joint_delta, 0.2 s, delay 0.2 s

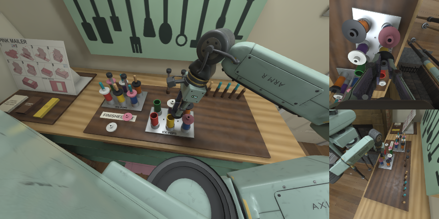R joints 63 106 -60 132 -48 89 -40, 490 100 166, -12 22 -97, -89 -46 1, 15. Torso joints 612. Base. Head 26 52. Camera 224 33 514, 55 27 -79, 44 -90 0

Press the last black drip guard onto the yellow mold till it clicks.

R497499497505497494504485 B500500500
